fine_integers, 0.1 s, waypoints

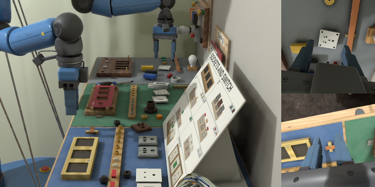R 301 -385 74, 0 0 -100, 1 100 0, 28. L 587 237 62, 0 0 -100, 98 -21 0, 59. Base. Camera 483 -1483 510, 0 94 -34, 100 0 1
30110,-38524,7424,-159,-31387,-25,2766,58721,23665,6194,-24468,-19695,-43,5900,0,0,0

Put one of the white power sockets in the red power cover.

30144,-38471,7465,-163,-31476,23,2766,58732,23547,5009,-24582,-19608,-11,5900,38,48,2
